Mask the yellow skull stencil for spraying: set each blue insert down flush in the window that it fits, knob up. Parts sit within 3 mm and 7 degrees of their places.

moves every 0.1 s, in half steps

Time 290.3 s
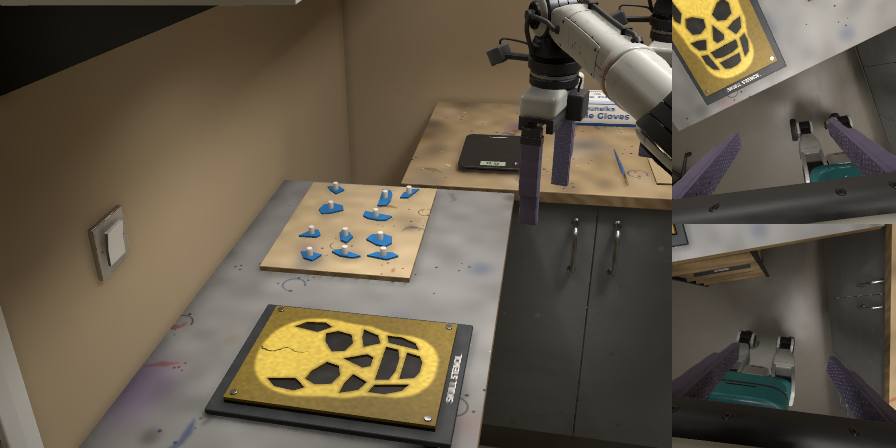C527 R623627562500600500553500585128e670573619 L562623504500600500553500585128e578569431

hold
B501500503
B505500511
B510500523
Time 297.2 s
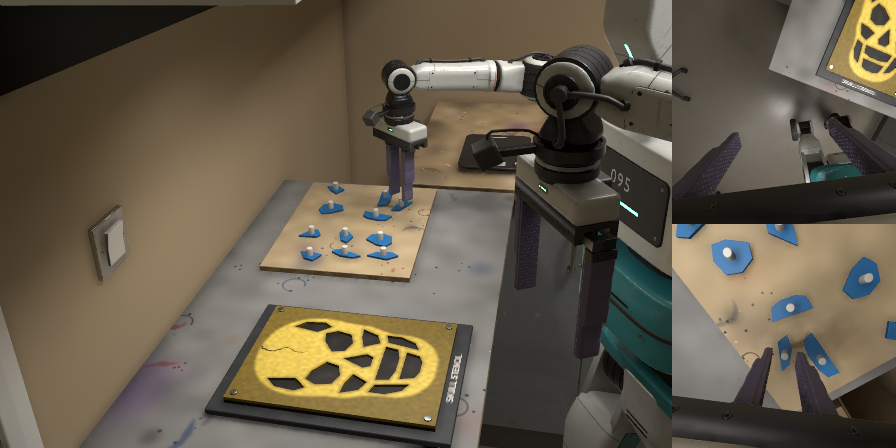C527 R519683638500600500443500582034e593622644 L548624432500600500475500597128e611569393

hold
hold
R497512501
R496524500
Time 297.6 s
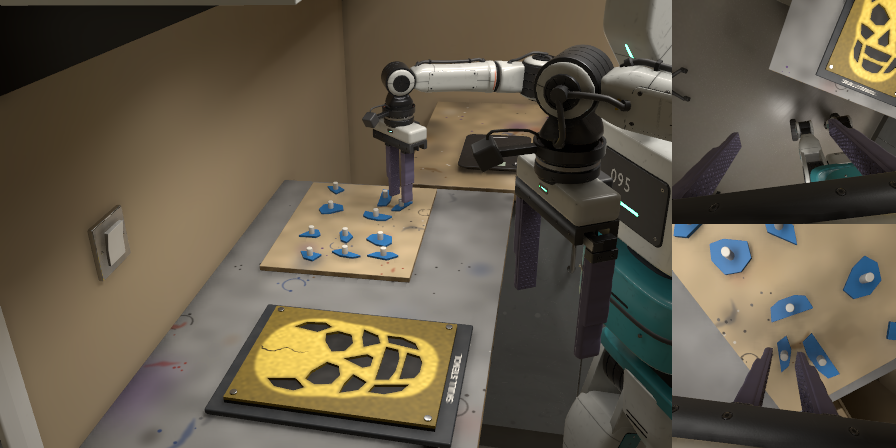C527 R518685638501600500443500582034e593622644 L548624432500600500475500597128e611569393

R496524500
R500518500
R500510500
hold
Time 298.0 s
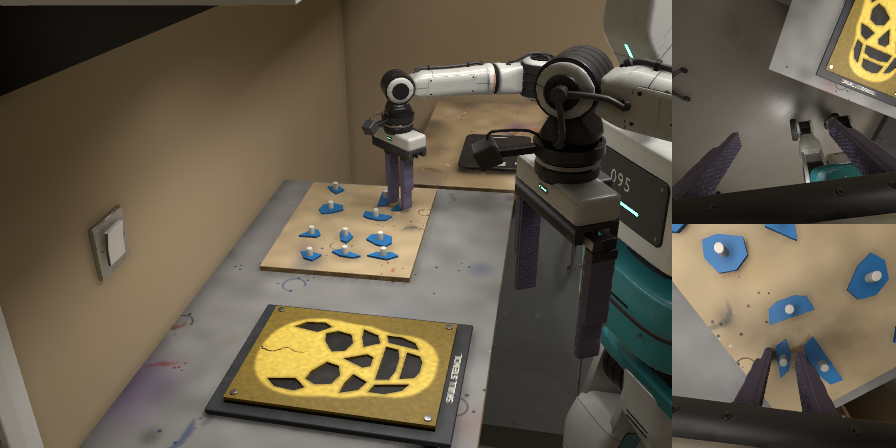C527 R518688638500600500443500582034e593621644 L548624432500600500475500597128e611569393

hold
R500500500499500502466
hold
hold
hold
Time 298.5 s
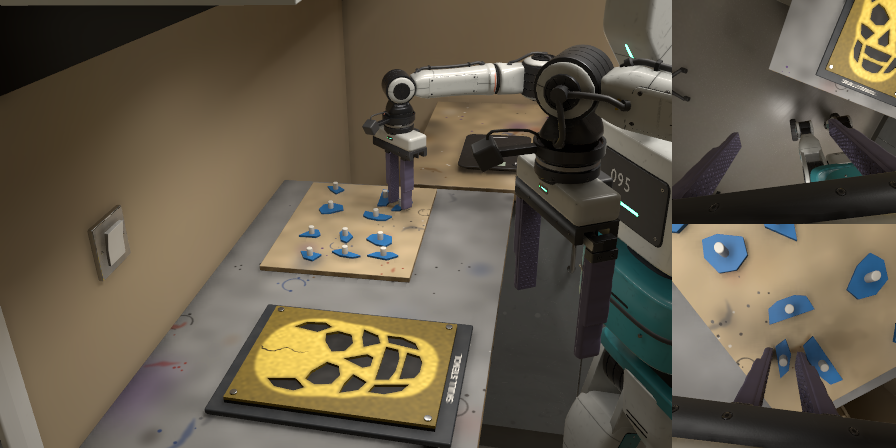C527 R518688638500600500443500582026e593621644 L548624432500600500475500597128e611569393

hold
hold
hold
hold
R500476500
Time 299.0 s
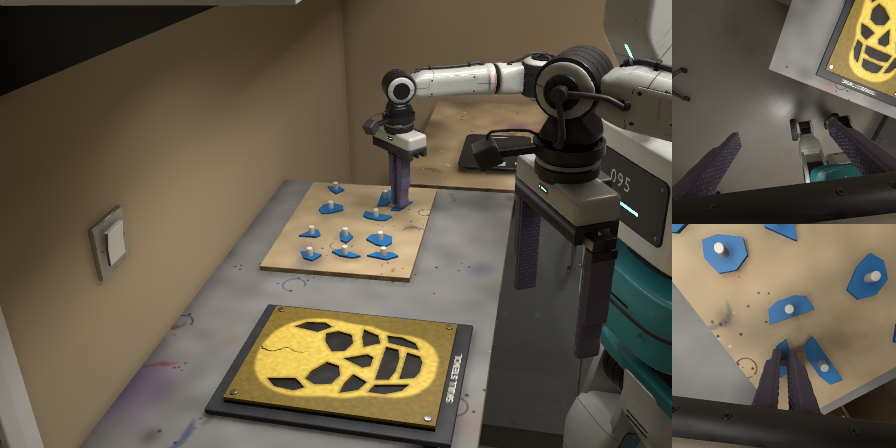C527 R518688638500600500443500582011e593621644 L548624432500600500475500597128e611569393

R501454498
R500454489501504498500
R499466476501508498500
R497480454500514500500
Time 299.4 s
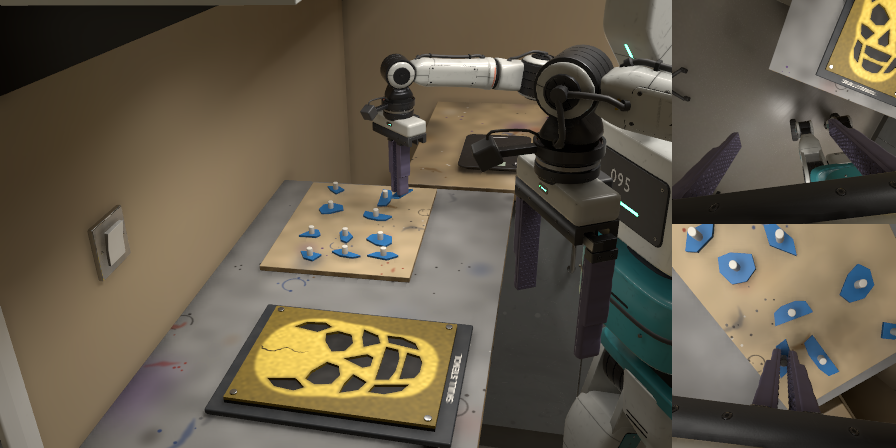C527 R518679634500600500447500585011e592621644 L548624432500600500475500597128e611569393

R495490429500520500500
R492496405500528500500
R491500387498534499500
R492500379498536499500
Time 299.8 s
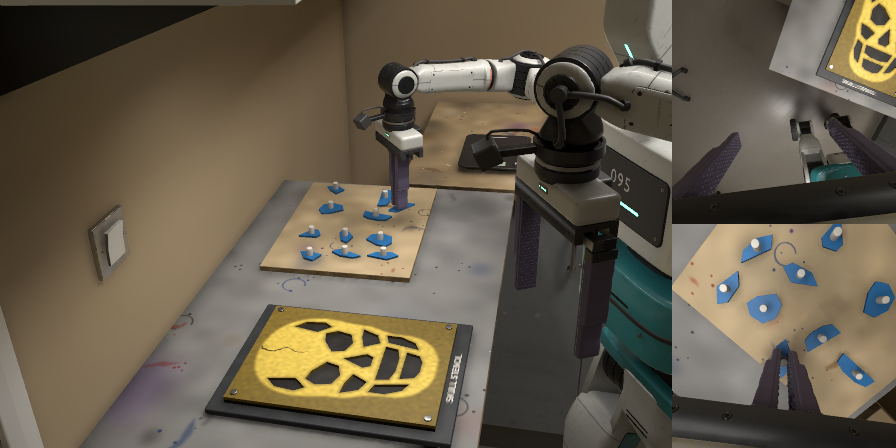C527 R516678613500600501467499594011e586620644 L548624432500600500475500597128e611569393

R492500379498536499500
R494500379498538499500
R494500379498538499500
R491500380497536501500
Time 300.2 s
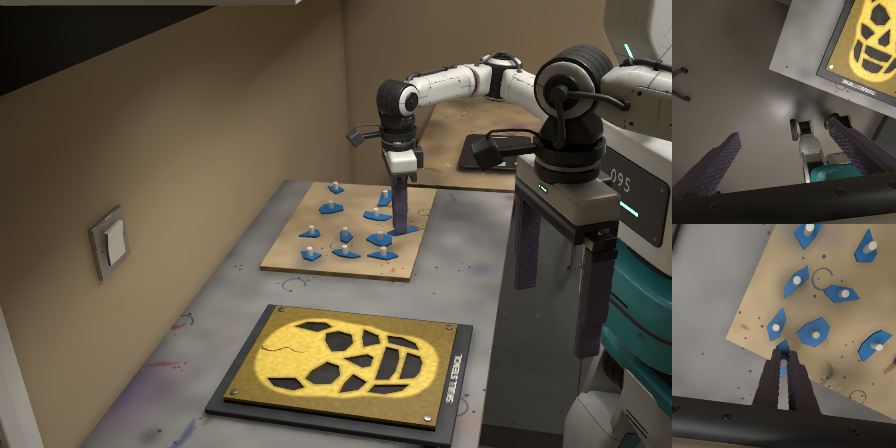C527 R515678587500600501494499600011e570619640 L548624432500600499475501597128e611569393

R491500380497536501500e413484459 Le500500500
R492500379498538499500
R492498379498538499500
R494502379498538499500
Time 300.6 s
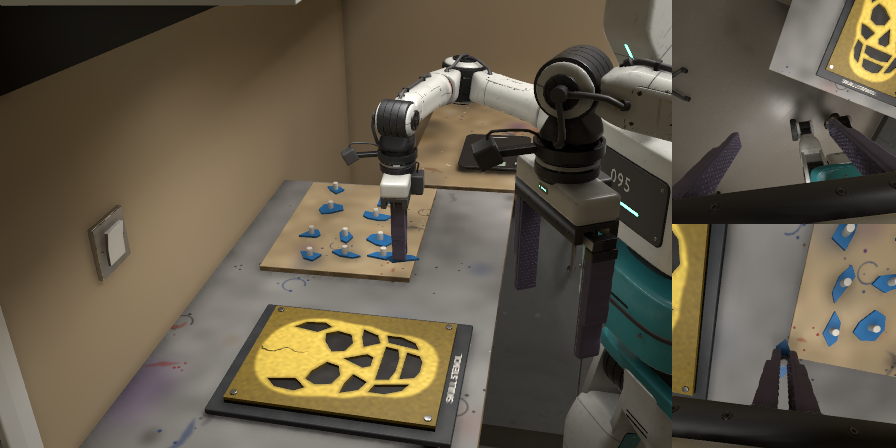C527 R513678560500600501521499598011e550615628 L548624432500600499475501597128e611569393

R491500380497536501500
R491500380497536501500e422486414
R492500379497538501500e430482406
R492500379499538502500
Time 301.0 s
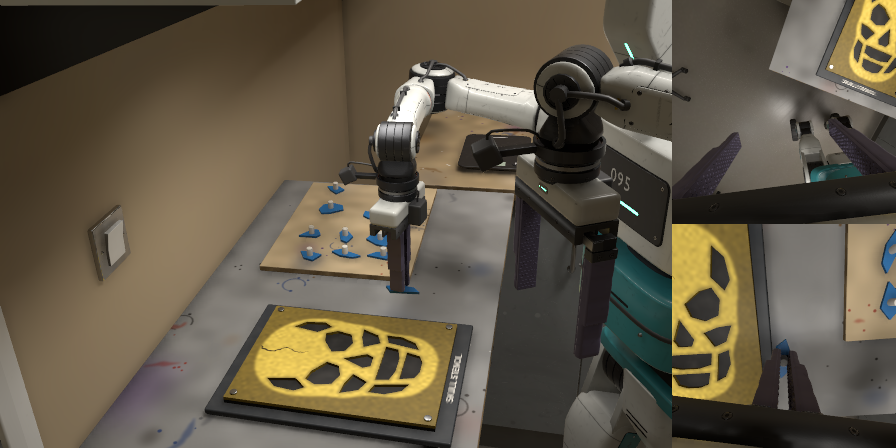C527 R511678537500600501544499590011e532612609 L548624432500600499475501597128e611569393

R492500383499536502500
R493502398497530501500
R494506418497524501500
R493512446497518501500
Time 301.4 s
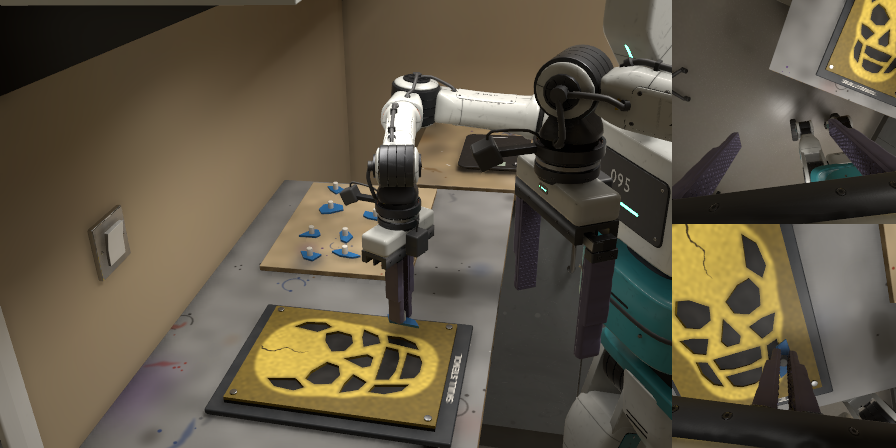C527 R510679513500600501565499576011e523612588 L548624432500600499475500597128e611569393

R497520469497510501500
R499526487
R499526497500502500500
R500516500
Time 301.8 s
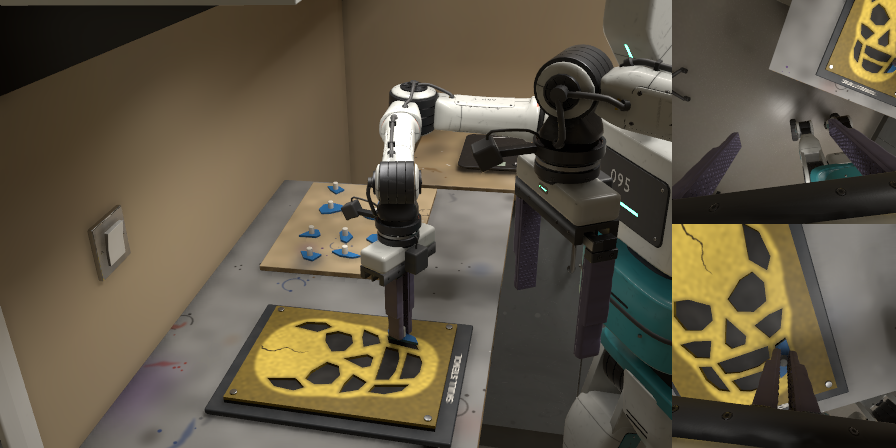C527 R510684511500600500568500574011e521614585 L548624432500600500475500597128e611569393

hold
R500500500
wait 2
R498504499
R498508499501498503500
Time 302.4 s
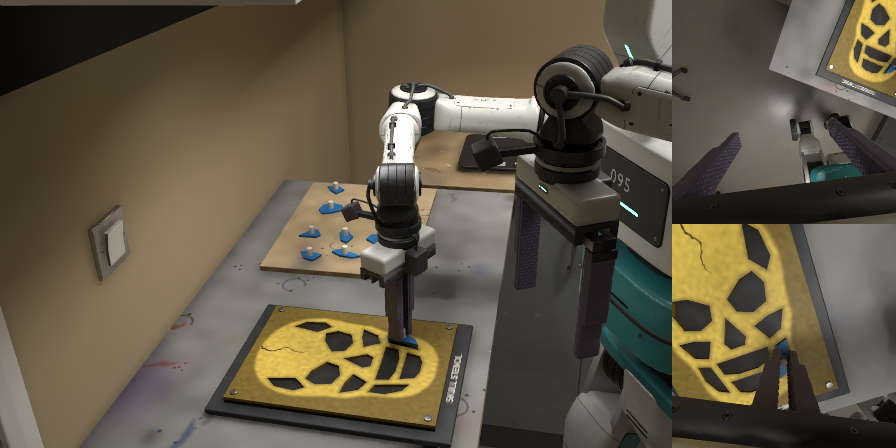C527 R510684511500600500568500574011e521615585 L548624432500600500475500597128e611569393

R498512499
R500512500
hold
hold
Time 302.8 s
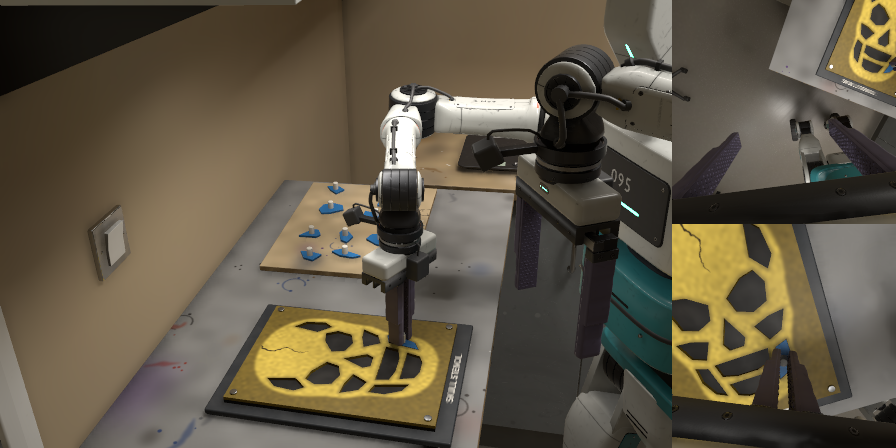C527 R510686510499600501567500574011e521616584 L548624432500600500475500597128e611569393

hold
hold
R500502500500500500512
hold
hold
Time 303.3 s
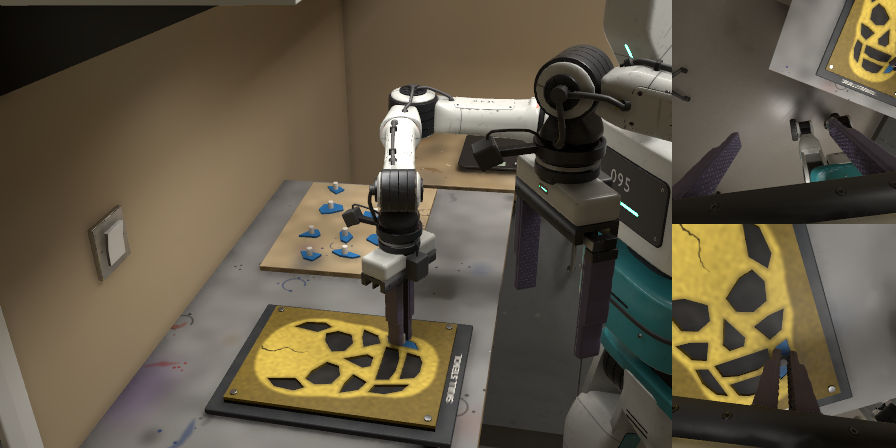C527 R510687510499600500567500574014e521616584 L548624432500600500475500597128e611569393

hold
hold
hold
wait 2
R500478500e501482498
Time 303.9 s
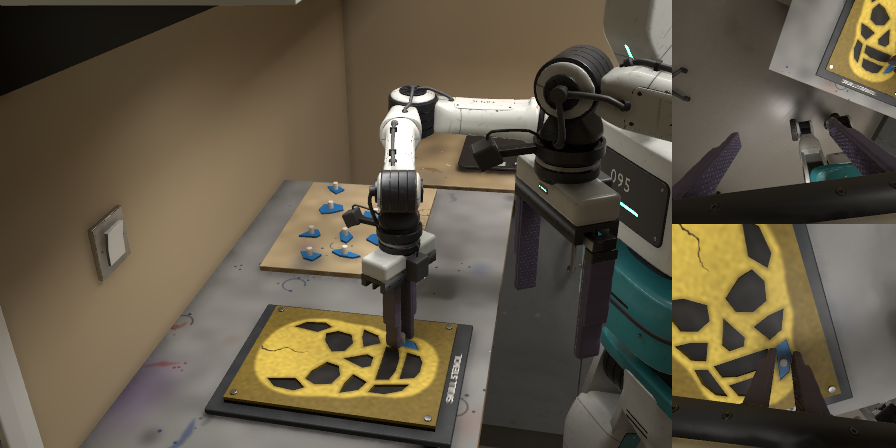C527 R510686510499600501567500574023e521616584 L548624432500600500475500597128e611569393

R499458502
R498460510500498500500
R499474523500494500511
R497486546500488500500
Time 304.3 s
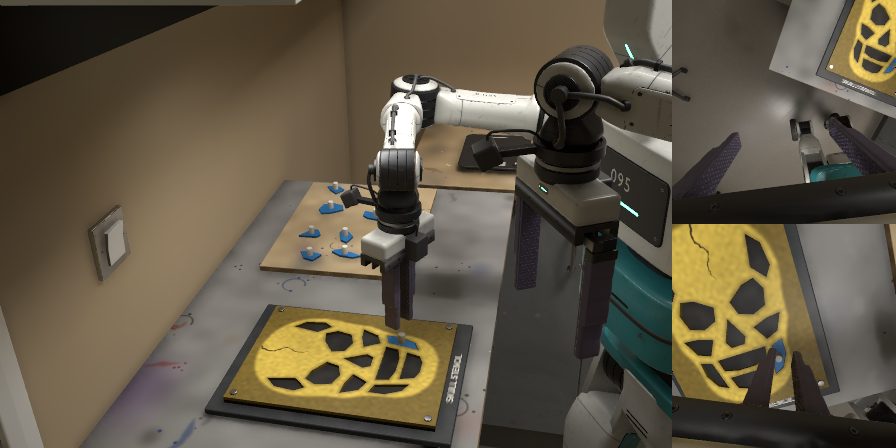C527 R509679514499600500564501577023e522612587 L548624432500600500475500597128e611569393

R496492569500482500500
R495498595501478498500
R495500612501474498500
R494500620501470498500e557502600
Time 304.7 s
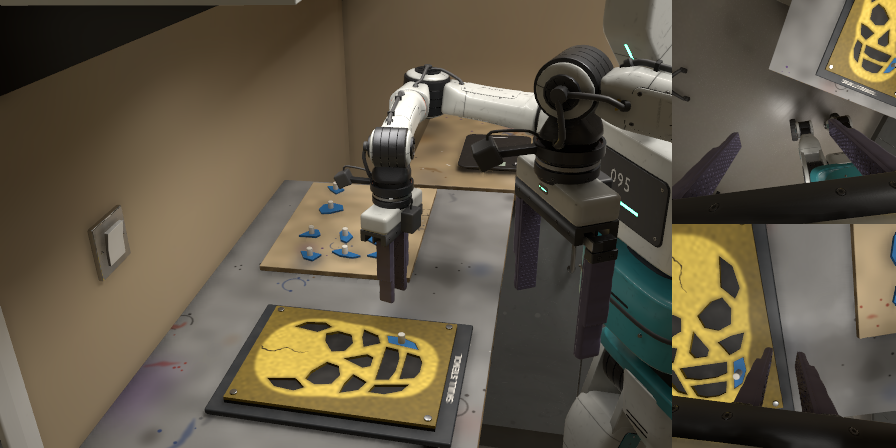C527 R508678535499600500550501587034e529613605 L548624432500600500475500597128e611569392

R496500621500470500500
R496500619502470501500
R494500620503470499500
R494500620503472499500
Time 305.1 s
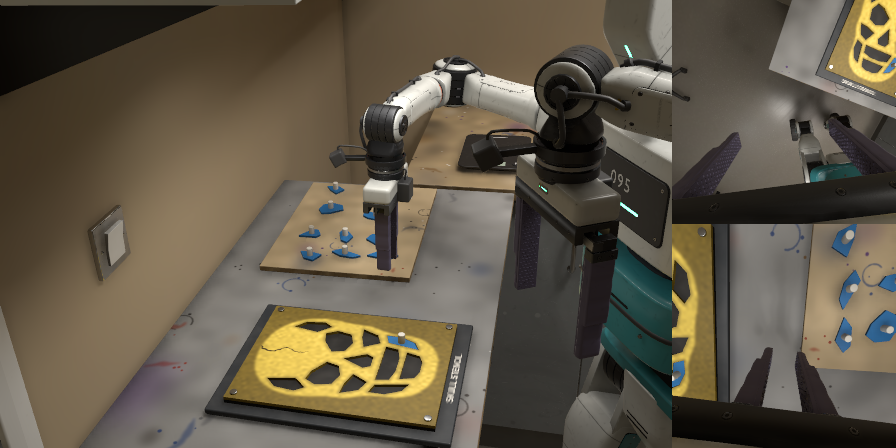C527 R507678562499600499529501596034e545615624 L548624432500600500475500597128e611570393

R494502618503472499500
R497502602503474499500
R496504582501480498500
R496510554500486500500
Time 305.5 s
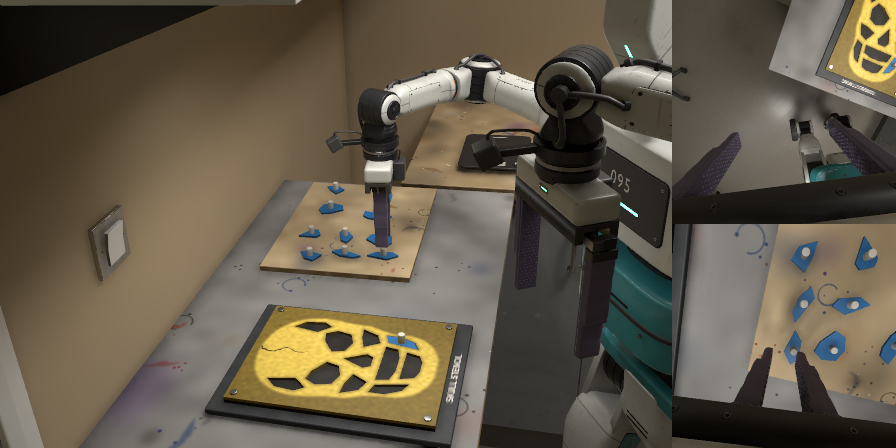C527 R506679582500600499512501599034e559618634 L548624432500600500475500597128e611570393

R498516532502492501500
R499520514
R499520504
hold
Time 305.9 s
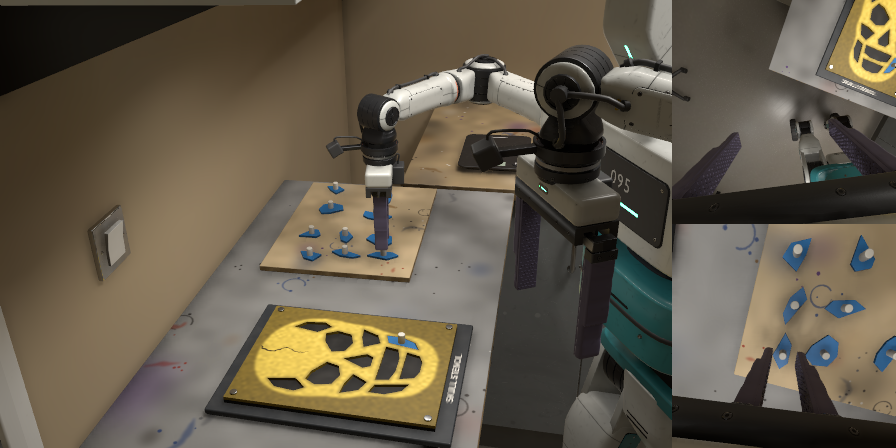C527 R506683585500600500510500599034e561619636 L548624432500600500475500597128e611570393

hold
R500500500
hold
R500502500
R498512499
R496524499
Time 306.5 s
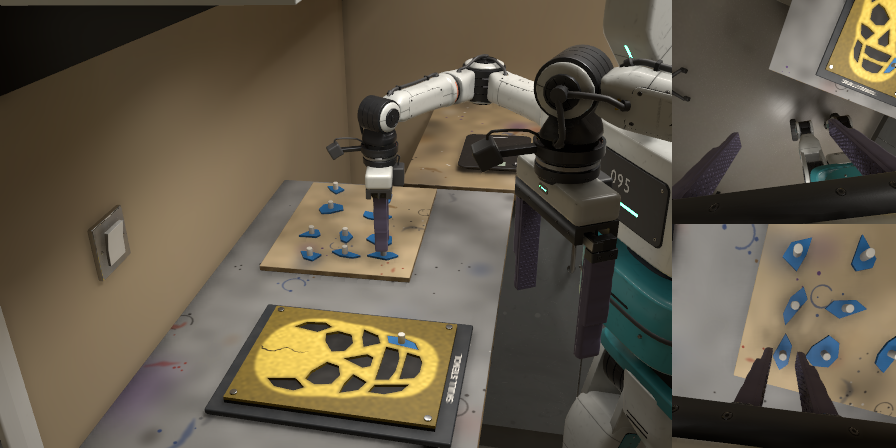C527 R506684585500600500510500599034e561619636 L548624432500600500475500597128e611570393

R496524499
R498518499
hold
hold
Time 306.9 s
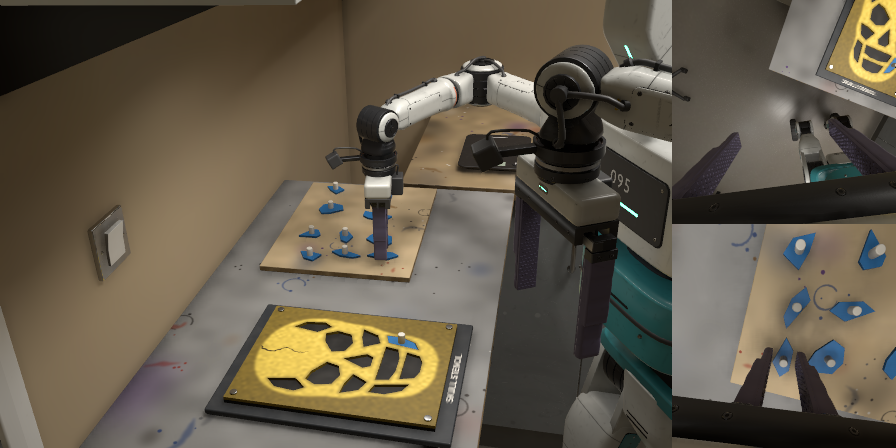C527 R505688585500600500510500599034e561619635 L548624432500600500475500597128e611570393

R500500500500500500466
hold
hold
hold
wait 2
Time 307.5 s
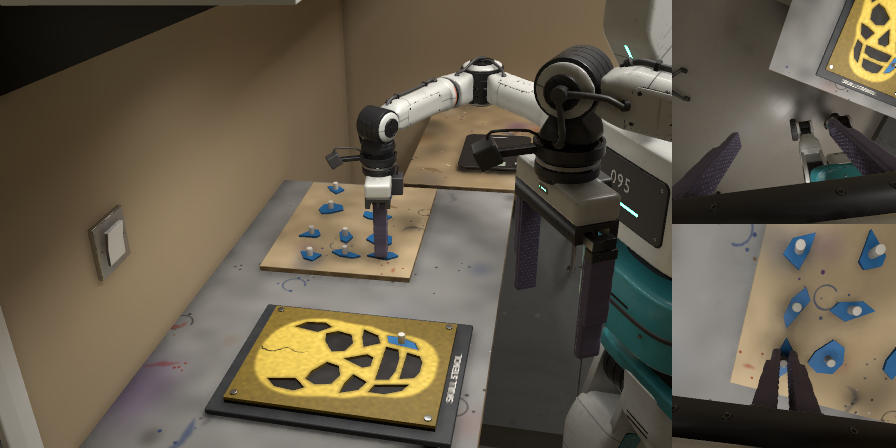C527 R505688585500600500510500599011e561619635 L548624432500600500475500597128e611570393

hold
hold
R500476500
R501454498
R497454490e494484493
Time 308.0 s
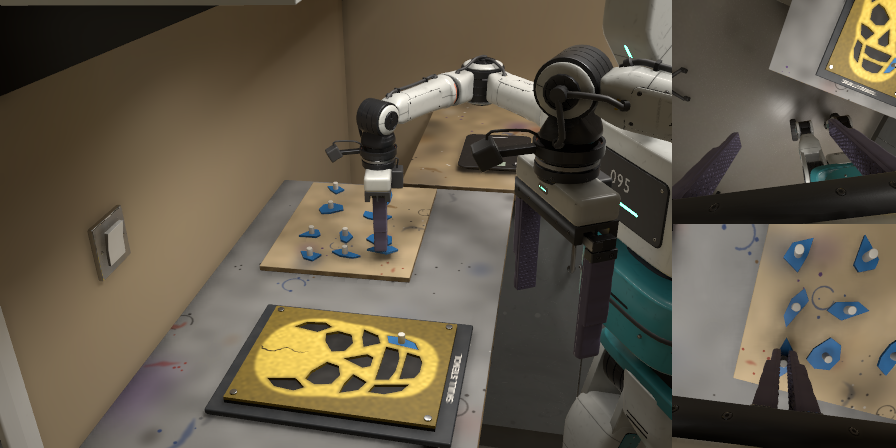C527 R505685585500600500510500599011e561619636 L548624432500600500475500597128e611570393

R490466481
R478480463
R469492443500498500500
R458496421
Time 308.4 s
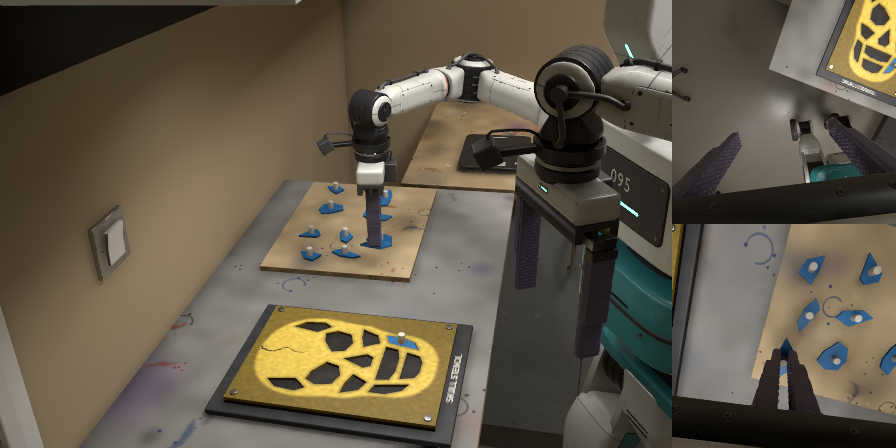C527 R501678577500600500509500600011e553616631 L548624432500600500475500597128e611569393

R450498407
R448500402
R448502402
R448500402499498502500
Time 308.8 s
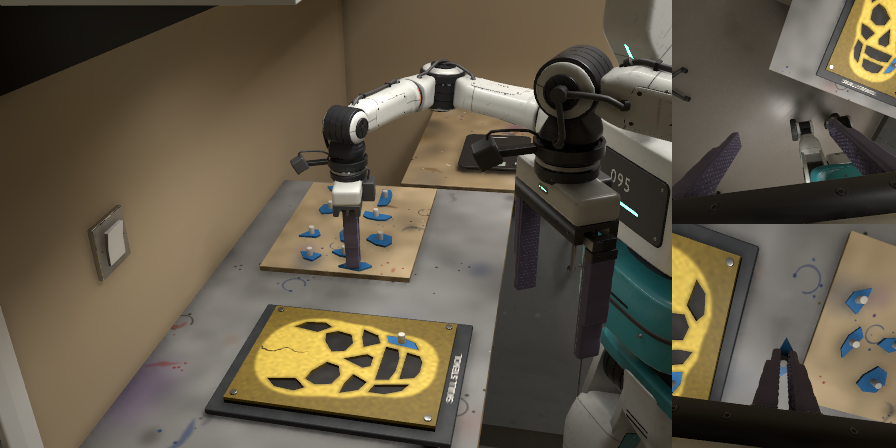C527 R490678556500600501509499600011e536615615 L548624432500600499475501597128e611569393

R448500402e441490410
R448500402499498502500e449490407
R447500406e457492406
R453502417e467500414
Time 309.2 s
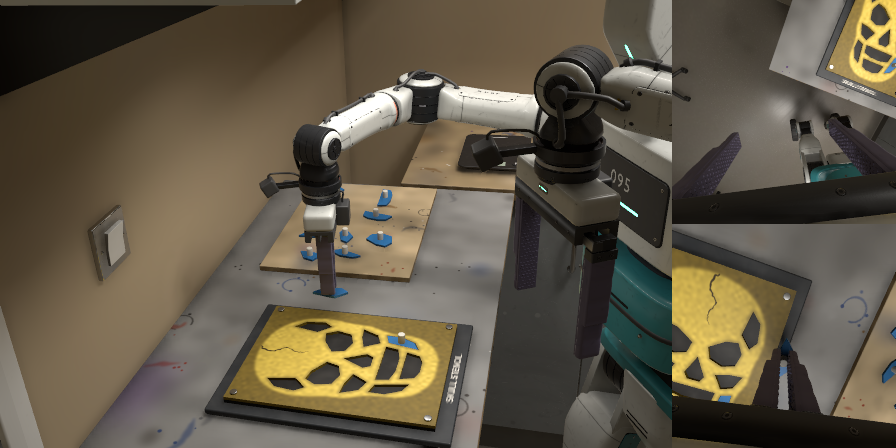C527 R479678535501600501508499600011e524613594 L548624432500600499475501597128e611570393

R462504433e475504426
R474512456e487506452
R484520474
R493526491
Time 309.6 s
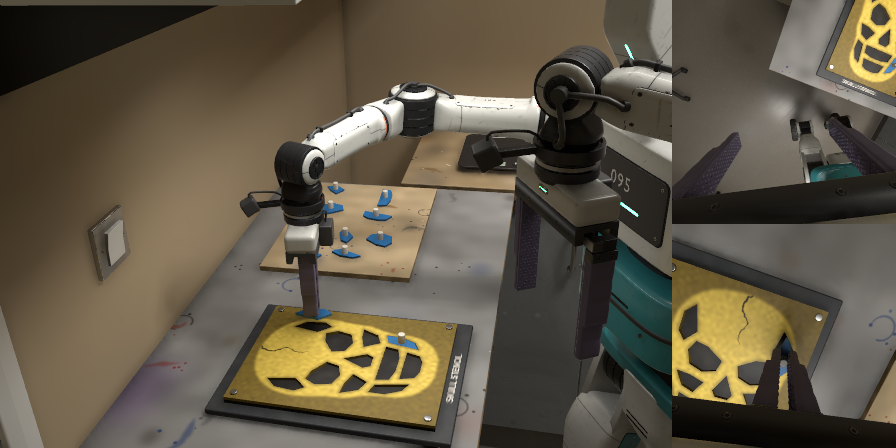C527 R473681524500600500508500600011e521614582 L548624432500600500475500597128e611570393

R496524499
R500516500
hold
hold
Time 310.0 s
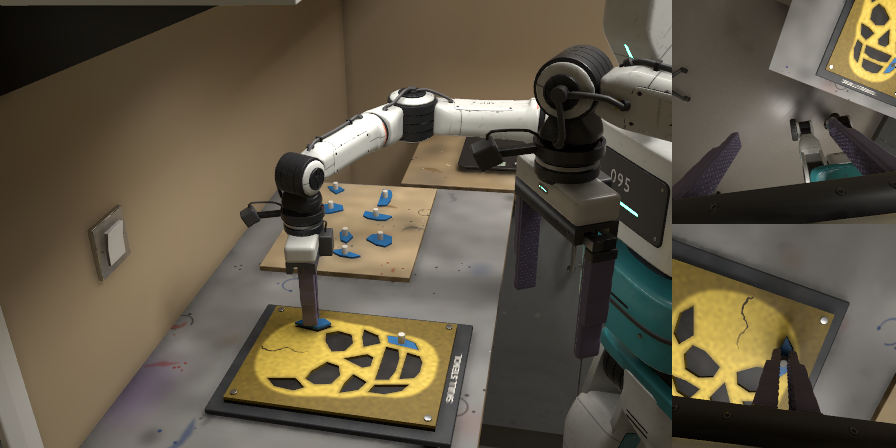C527 R473684524500600500508500600011e521616582 L548624432500600500475500597128e611569393

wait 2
R499504502498498499500
R499508502497498501500
R500512500
R500512500
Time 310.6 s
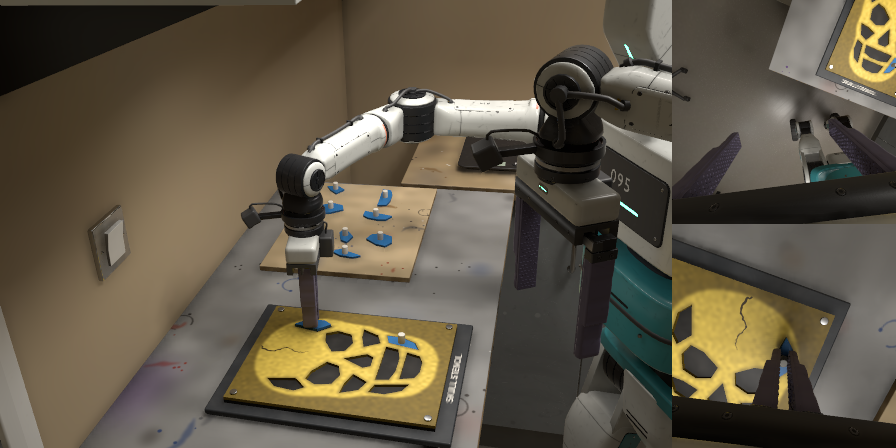C527 R473686524499600499507501600011e521617583 L548624432500600500475500597128e611569393

hold
R500504500
hold
hold
R500502500500500500512
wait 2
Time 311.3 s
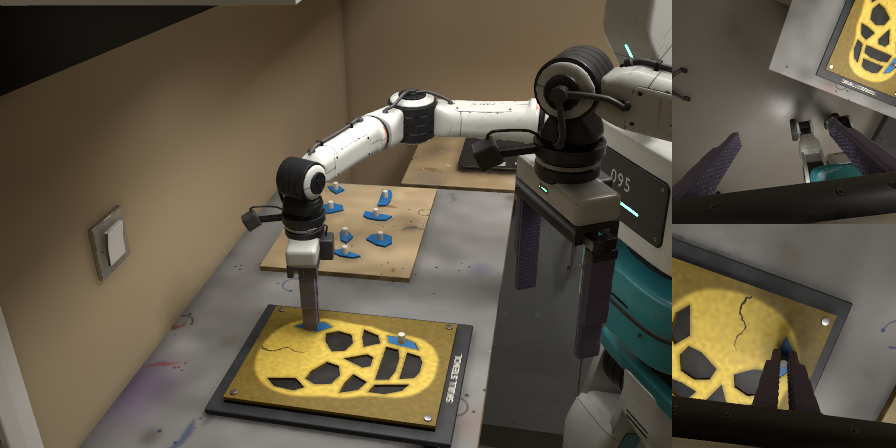C527 R473687524499600499507501600011e521617583 L548624432500600500475500597128e611569393

hold
hold
R500500500
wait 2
R500478500
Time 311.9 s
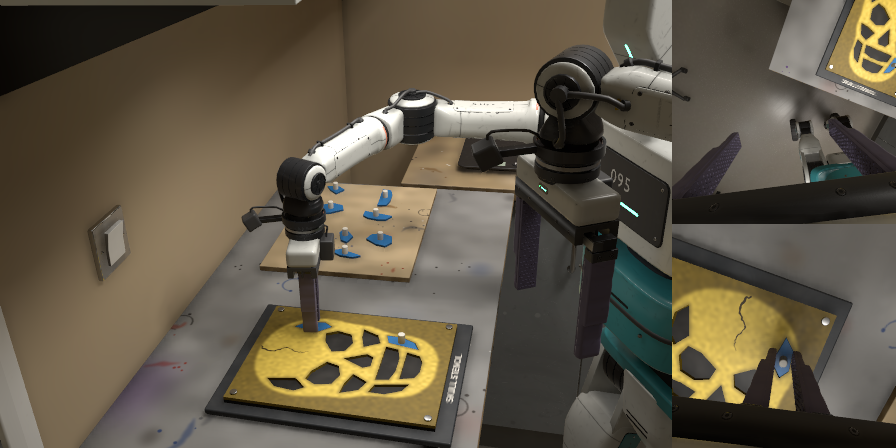C527 R473687524499600499507501600023e521617583 L548624432500600500475500597128e611569393

R499458502
R501458509500498500500
R501474524500496500511
R503488548500492500500
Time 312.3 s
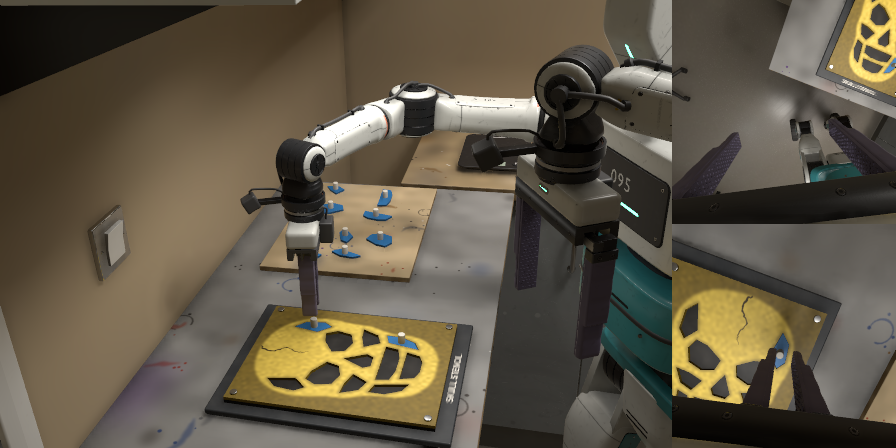C527 R473679526499600499506501600023e521614585 L548624432500600500475500597128e611569393

R504494572501488498500e516492553
R505496597501484498500
R507498614500480500500
R508502621500480500500
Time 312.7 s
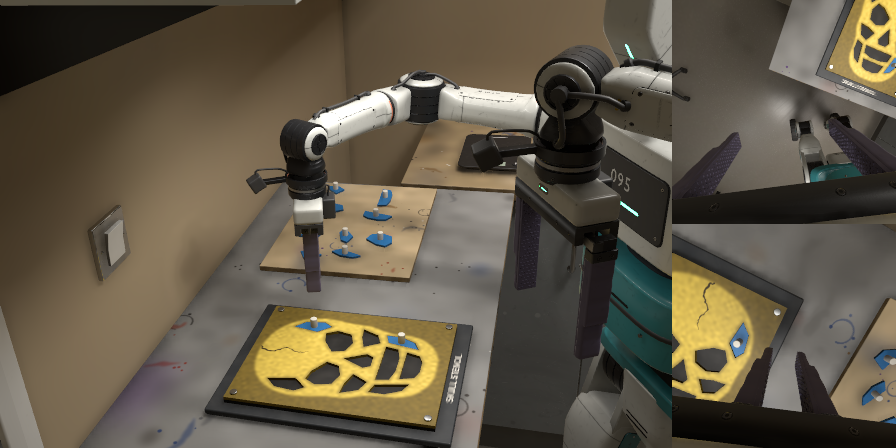C527 R474678546499600499494501600034e527614601 L548624432500600500475500597128e611569392

R508502621503480499500
R506500621503480499500e546498568
R506500621500480500500
R507500623500480500500
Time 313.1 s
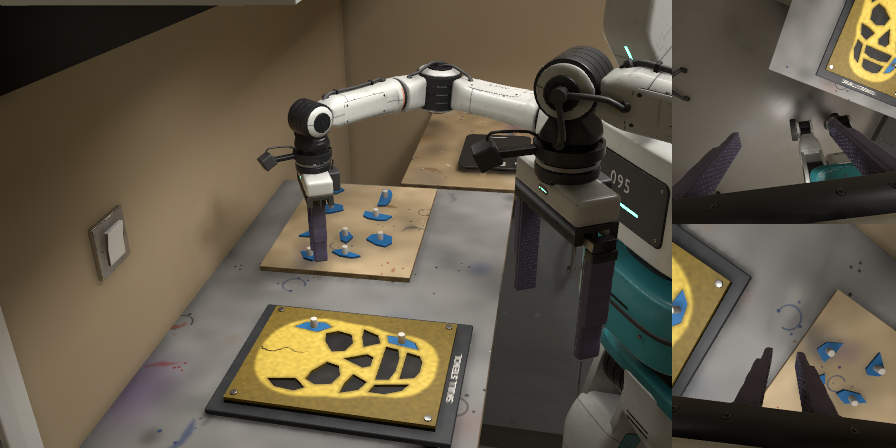C527 R476678573499600499479501598034e538615617 L548624431500600500475500597128e611570393

R507500623503480499500
R506500621503480499500
R506500621503480499500
R507500623502480501500e539498532
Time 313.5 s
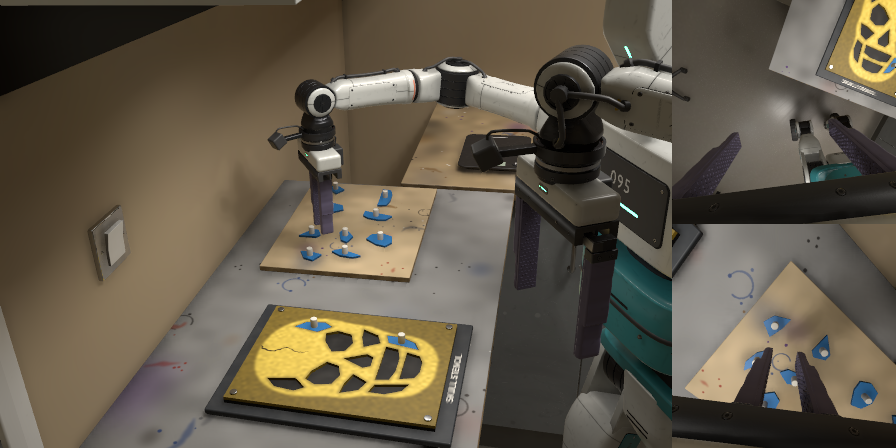C527 R477678599500600499464500593034e547617627 L548624432500600500475500597128e611570393

R507500623500480500500
R506500621500480500500
R505502618502480501500
R507502604504482501500
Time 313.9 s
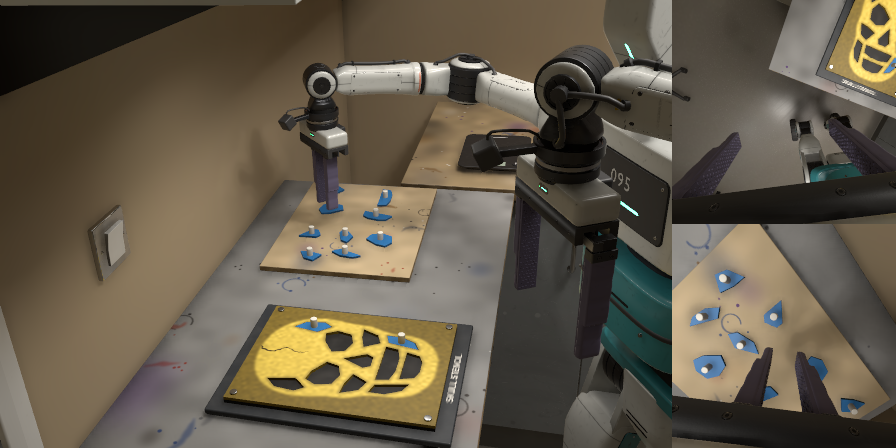C527 R479678626500600499450501587034e554617631 L548624432500600500475500597128e611569392

R506504584503486499500
R501510556503490499500
R500516532502494501500
R500518515
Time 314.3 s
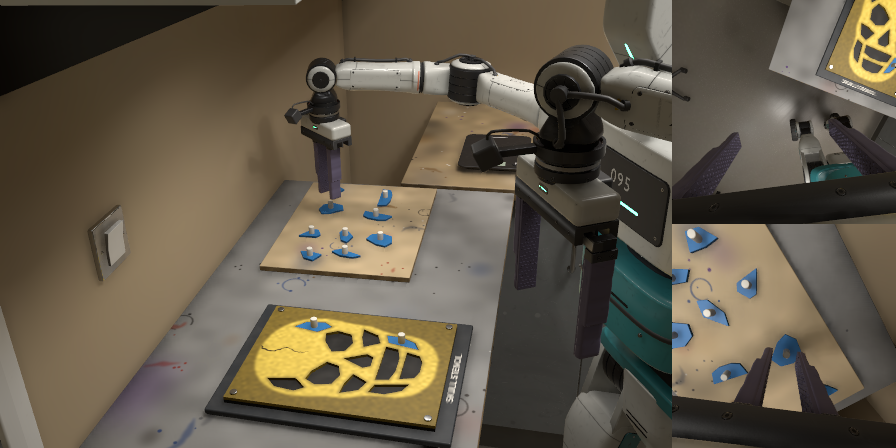C527 R479681639500600499443501582034e554617632 L548624432500600500475500597128e611569392

R500518504
R500512500
hold
hold
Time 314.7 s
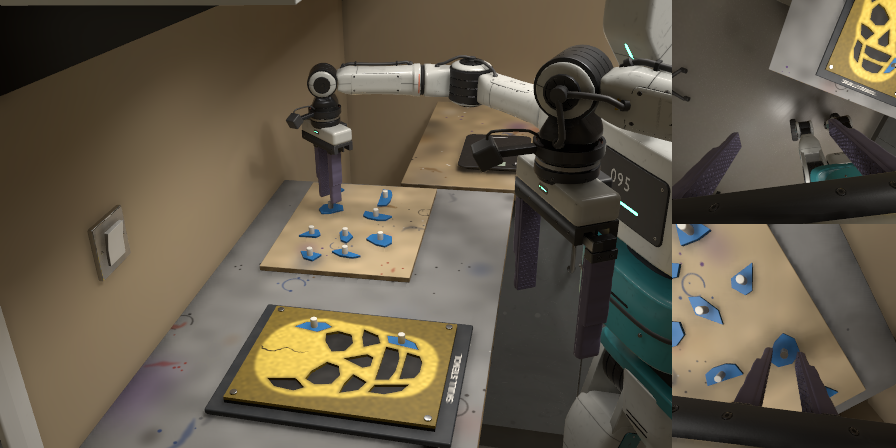C527 R480683640500600500443500582034e554618632 L548624432500600500475500597128e611569393

R495512496
R493524495
R495526496
R498518499
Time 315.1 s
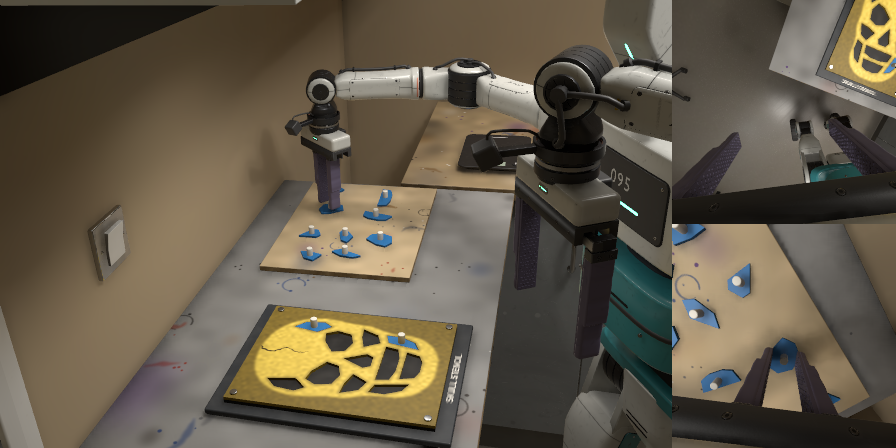C527 R479687639500600500443500583034e553619631 L548624432500600500475500597128e611569393

R500508500
hold
hold
R500500500500500500466
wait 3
